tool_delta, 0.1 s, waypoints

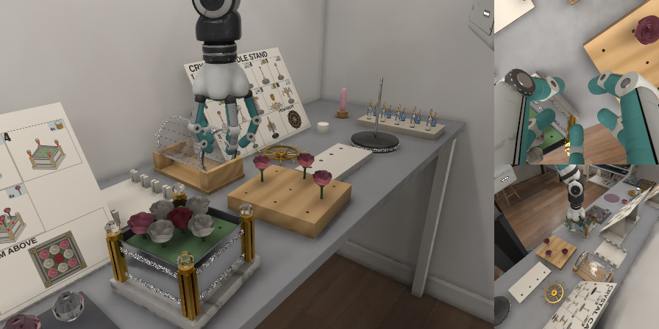R -51 251 666, -1 100 0, 83 0 -55, 53, tips 0 -35 146, 33 -10 147, 20 28 146, -20 28 146, -33 -11 147. Base. Camera 431, -1 41 91, 100 3 0

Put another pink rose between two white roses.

R588500502500501503501t500500500i500500500m500500500r500500500l501500500 B500500500
